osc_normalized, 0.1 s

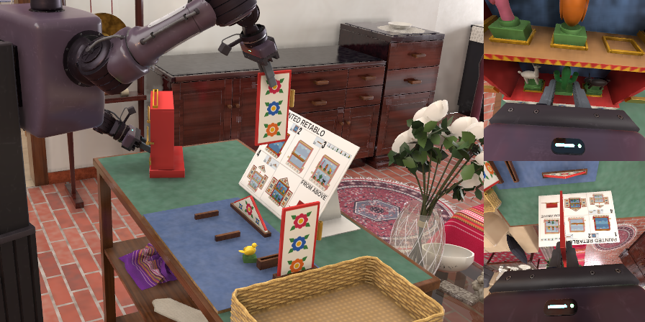R 550 -261 433, 41 -12 -90, 26 96 0, 7. L 576 299 59, 70 -51 -50, -59 -81 0, 33. Base. Camera -606 -1331 825, 65 66 -37, 72 -69 4

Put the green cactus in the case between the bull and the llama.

[0.000, 0.000, 0.000, 0.000, 0.000, 0.000, 1.00, 0.016, -0.013, -0.005, 0.000, 0.000, 0.000, 0.57, 0.000, 0.000, 0.000]
